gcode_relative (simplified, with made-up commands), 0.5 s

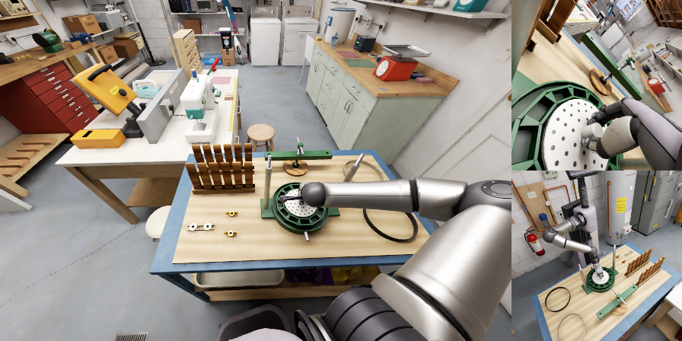R 436 -292 933, 0 -1 -100, 87 -49 1, 14, tips 13 25 104, 20 51 105, 5 52 105, -8 36 47. Base. Head -16 47. Camera 127 -24 1499, 65 -18 -73, -27 -96 0

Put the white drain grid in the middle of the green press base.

G91 G1 X0.4 Y0.0 Z-15.7 A0.0 B0.0 C0.0 S0.2
